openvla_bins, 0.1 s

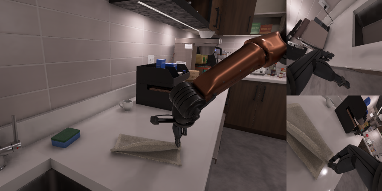R 118 162 574, 3 96 28, 15 -28 95, 0, tips 12 30 103, 14 41 105, 5 38 53, -8 36 47. L -90 277 -67, -3 96 28, 96 -5 28, 81, tips 13 10 103, 18 -89 104, 3 -89 105, -11 -90 102. Camera 372, 3 -96 -28

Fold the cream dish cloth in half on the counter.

128 130 126 129 132 129 0 128 128 128 128 128 128 128 128 128 128 128 128 128 128 128 128 128 128 255 128 128 128 128 128 128 128 128 128 128 128 128
